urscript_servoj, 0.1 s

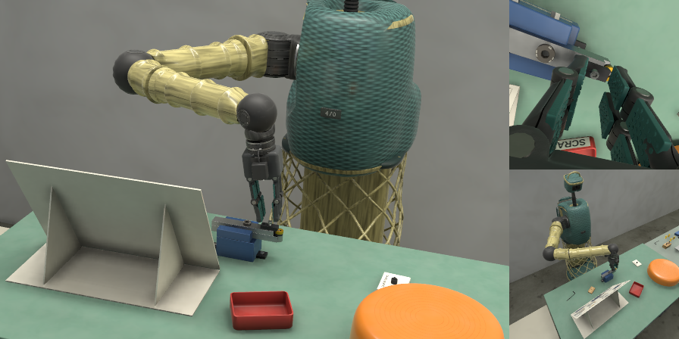R joints 94 30 91 94 99 85 -124, 778 4 124, -1 16 -99, -14 98 16, 25. Torso joints 622. Camera 2304 463 902, -87 -28 -39, -33 94 4
servoj([1.6432, 0.5194, 1.5930, 1.6345, 1.7203, 1.4837, -2.1715])
rq_move(199)
set_torso([0.622])

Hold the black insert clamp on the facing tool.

servoj([1.6659, 0.4668, 1.5612, 1.6009, 1.6909, 1.5470, -2.5122])
rq_move(206)
